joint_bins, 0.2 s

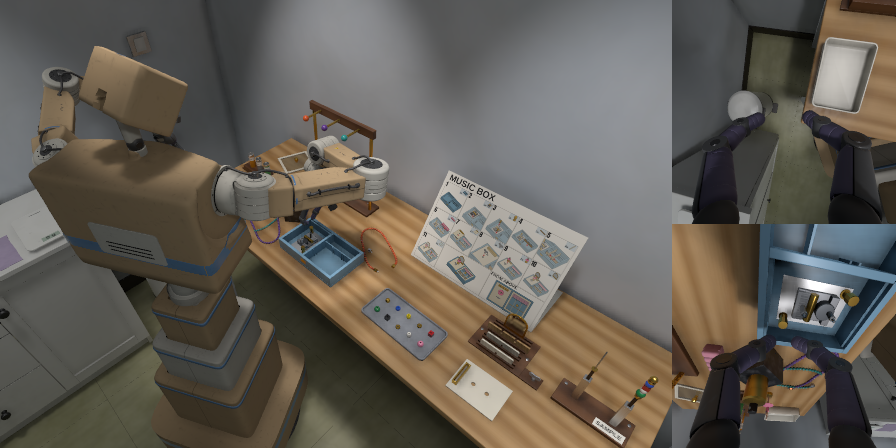R joints 77 55 -86 117 -73 -8 -10, 345 -269 79, 8 22 -97, -93 36 1, 17, tips 0 -17 146, 0 16 147. L joints 113 38 -123 102 -60 -4 -135, 481 302 153, 32 1 -95, -27 -96 -11, 44, tips 0 30 146, 0 -30 146. Torso joints 522. Base. Camera -650 -705 1069, 69 24 -69, 29 -96 -4

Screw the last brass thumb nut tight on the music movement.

158 110 87 125 134 131 67 34 128 128 128 128 128 128 128 128 128 128 128 128 128 88 128 128 128 128 128 128 128 128 128 128
